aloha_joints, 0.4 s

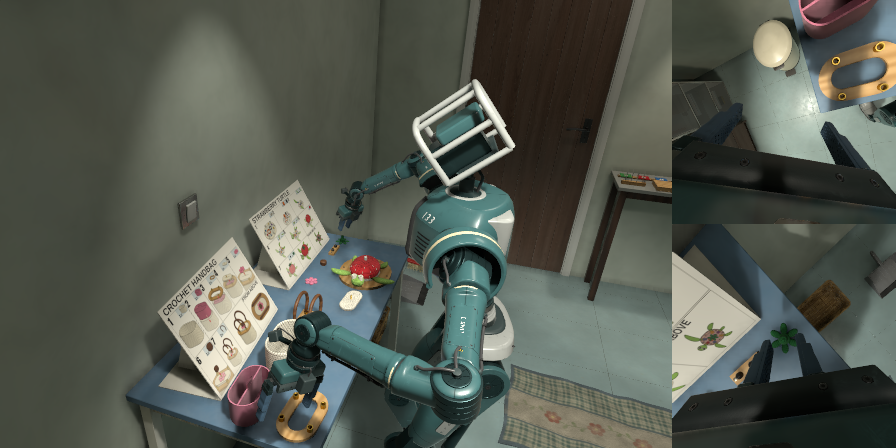R joints 83 84 -118 70 -93 38 37, 385 -689 77, 26 -27 -93, -70 -72 1, 32. L joints 31 78 -36 115 -116 80 -15, 426 417 189, 28 13 -95, -70 -65 -30, 110. Torso joints 420. Base. Camera 256 1146 1003, 8 -89 -45, -100 -10 2
[0.537, 1.370, -0.628, 2.012, -2.027, 1.399, -0.265, 1.00, 1.453, 1.474, -2.068, 1.223, -1.628, 0.671, 0.646, 0.29, 0.420, 0.000, 0.000, 0.000]

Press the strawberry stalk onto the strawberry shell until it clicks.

[0.537, 1.369, -0.628, 2.011, -2.027, 1.400, -0.265, 1.00, 1.396, 1.422, -2.086, 1.173, -1.597, 0.607, 0.662, 0.29, 0.420, 0.000, 0.000, 0.000]
